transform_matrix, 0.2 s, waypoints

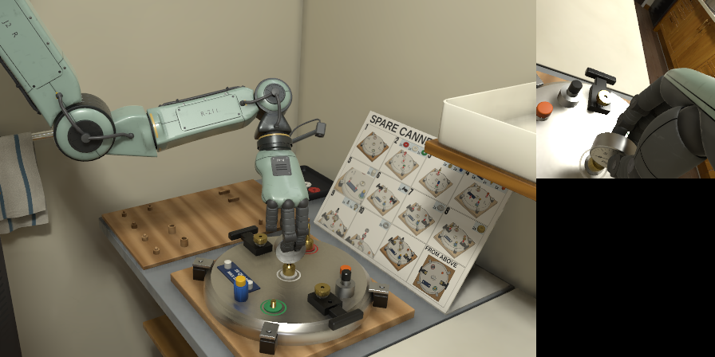R 203 -513 137, 0 0 -100, -95 -30 0, 16, tips 20 37 148, 31 72 150, 9 73 150, -13 52 67. Base. Camera -766 -605 696, 90 13 -41, 15 -99 3
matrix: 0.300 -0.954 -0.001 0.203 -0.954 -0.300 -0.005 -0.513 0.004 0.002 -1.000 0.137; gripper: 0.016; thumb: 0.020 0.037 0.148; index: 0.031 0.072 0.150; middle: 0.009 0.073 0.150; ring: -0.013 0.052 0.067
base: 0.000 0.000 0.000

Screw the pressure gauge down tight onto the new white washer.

matrix: 0.409 -0.913 0.004 0.203 -0.913 -0.409 -0.001 -0.513 0.003 -0.003 -1.000 0.151; gripper: 0.020; thumb: 0.020 0.035 0.148; index: 0.031 0.074 0.150; middle: 0.008 0.076 0.150
base: 0.000 0.000 -0.001
